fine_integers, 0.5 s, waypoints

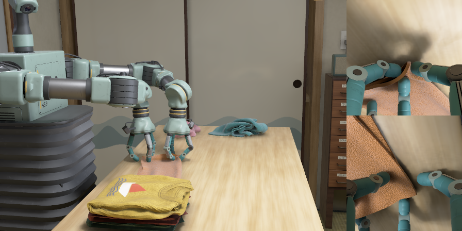R 388 136 838, 8 -11 -99, -60 79 -13, 44, tips 0 -32 146, 25 15 145, -25 15 145. L 499 149 834, -6 -11 -99, 100 3 -6, 15, tips 0 19 142, 12 -7 139, -12 -7 139. Base. Camera 779 -1281 1290, -19 96 -20, 98 19 -3
38839,13603,83762,-9963,29286,-1981,4444,0,-3193,14609,2548,1489,14542,-2531,1461,14537,49867,14900,83428,21534,22273,-1880,1485,0,1887,14166,1177,-686,13930,-1183,-707,13932,0,0,0

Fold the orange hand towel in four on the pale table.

39215,13222,83545,-9932,29109,-2440,0,0,-824,13804,-76,-50,13316,91,-76,13312,49609,14448,83079,21447,22186,-2421,2978,0,2390,14660,2032,-1180,14596,-1847,-1080,14508,0,-8,-3
